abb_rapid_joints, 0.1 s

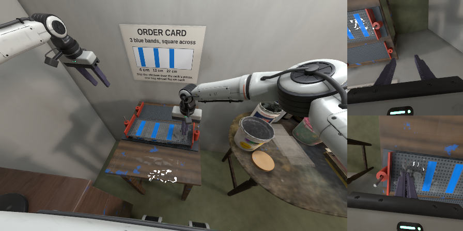R joints 95 1 -126 66 -68 61 -117, 518 -16 64, 0 0 -100, 10 100 0, 2. L joints 101 50 -96 60 93 -79 6, 634 429 269, 29 -2 -96, 7 100 0, 59. Torso joints 342. Base. Head 6 47. Camera 149 8 591, 68 7 -73, 10 -100 0
T_ROB_R: MoveAbsJ [95.3,0.8,-125.6,65.6,-68.2,60.9,-117.0], vmax, fine, tool0;
T_ROB_R: g_MoveTo 1.8;
T_ROB_L: MoveAbsJ [100.7,49.9,-95.6,59.8,92.9,-78.8,5.8], vmax, fine, tool0;
T_ROB_L: g_MoveTo 59.1;
Set_torso [342.0];
Set_base [0.0,0.0,0.0];
Set_head [5.6,47.1];

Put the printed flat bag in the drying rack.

T_ROB_R: MoveAbsJ [94.7,0.7,-125.7,65.2,-68.4,60.5,-117.1], vmax, fine, tool0;
T_ROB_R: g_MoveTo 5.6;
T_ROB_L: MoveAbsJ [100.7,49.8,-95.6,59.6,93.0,-78.8,5.7], vmax, fine, tool0;
Set_head [5.8,47.0];
